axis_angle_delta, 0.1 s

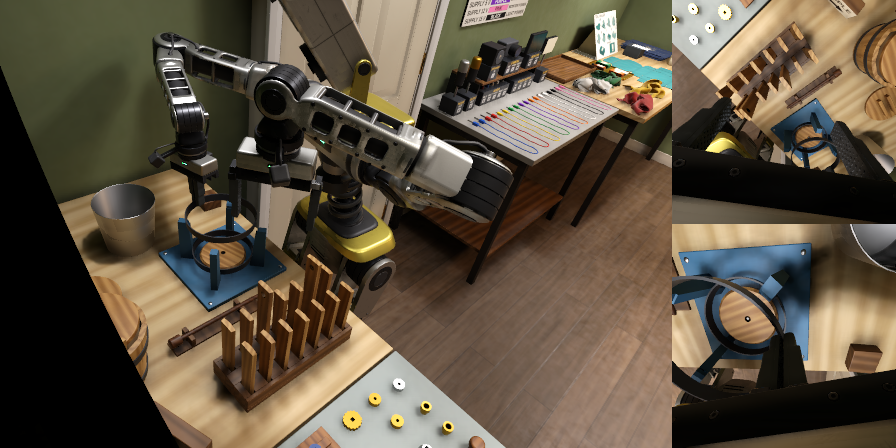R 318 -156 159, -2 10 -99, 27 -96 -10, 2. L 360 220 392, 0 0 -100, 71 -71 0, 110. Base. Camera 702 708 864, -55 -56 -62, -78 61 14

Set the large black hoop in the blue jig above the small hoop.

right position: 0.0 0.0 0.0; rotation: 0.80 0.60 0.06 0.6; gripper: 0.0
left position: 0.0 0.0 0.0
base: 0.0 0.0 0.0
